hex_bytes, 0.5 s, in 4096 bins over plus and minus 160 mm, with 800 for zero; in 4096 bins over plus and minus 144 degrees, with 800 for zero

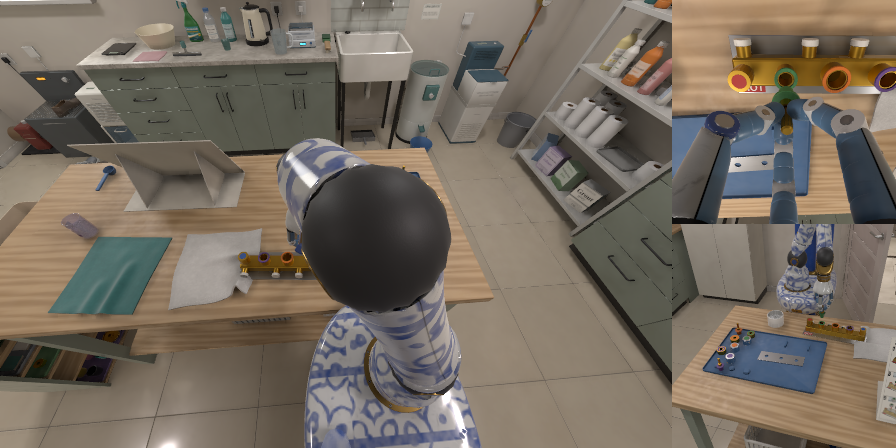R -76 561 347, 0 100 0, -87 0 50, 4, tips 0 -8 146, 11 6 146, -8 4 146. Base. Head -4 54. Camera 1588, 0 81 59, 100 0 0

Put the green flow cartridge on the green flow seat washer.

80C7EF927800800800FFF80080080080080080080380E808800800800800800
